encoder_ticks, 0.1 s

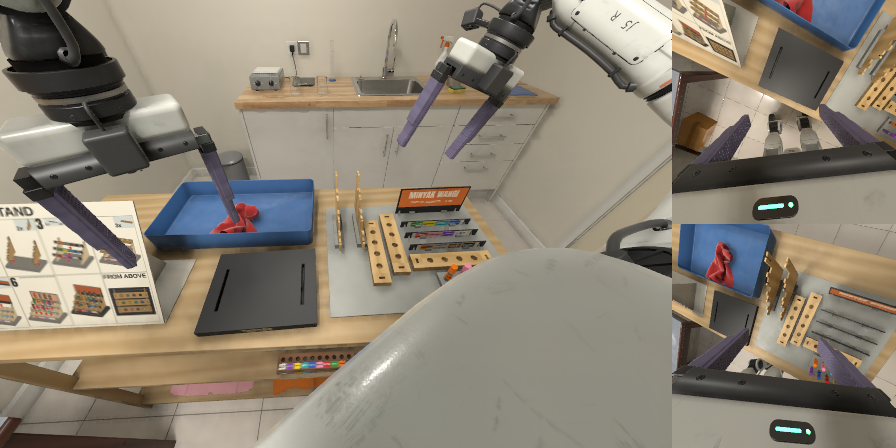R joints 33 97 -7 95 -67 100 -149, 377 -480 343, 23 27 -94, -35 -88 -33, 128. L joints 113 9 -90 80 -68 97 -108, 441 -7 324, 0 0 -100, 0 -100 0, 128. Torso joints 390. Base. Head -37 45. Camera 135 -49 561, 56 -43 -71, -60 -80 0
2420,3151,1969,3126,1291,3188,357,128,3339,2153,1022,2961,1278,3154,825,128,390,0,0,2048,1626,2560

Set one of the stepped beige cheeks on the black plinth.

2495,3062,1901,3082,1234,3182,383,128,3339,2153,1022,2960,1279,3155,824,128,389,0,0,2048,1627,2560
